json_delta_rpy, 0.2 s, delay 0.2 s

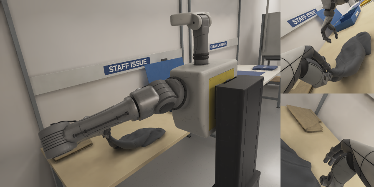R 686 -29 963, 1 0 -100, 92 39 1, 36, tips 14 26 134, 25 77 135, 6 79 135, -11 78 131. L 571 238 979, 16 -21 -96, -62 74 -26, 0, tips 18 -49 132, 25 -61 136, 6 -59 135, -11 -55 132. Base. Camera -365 709 1549, 74 -61 -29, -66 -74 -11

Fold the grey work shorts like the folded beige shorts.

{"right": {"position": {"x": 8.7, "y": 14.9, "z": -21.1}, "rotation": {"roll": -0.2, "pitch": 0.4, "yaw": -0.4}, "grip": 0.34, "thumb": {"thumb_x": 0.1, "thumb_y": 1.0, "thumb_z": 0.1}, "middle": {"middle_x": 0.0, "middle_y": -0.9, "middle_z": 0.0}, "ring": {"ring_x": 0.0, "ring_y": -1.2, "ring_z": 0.0}}, "left": {"position": {"x": 3.5, "y": 6.2, "z": -5.3}, "rotation": {"roll": 1.0, "pitch": 0.5, "yaw": 5.3}}}
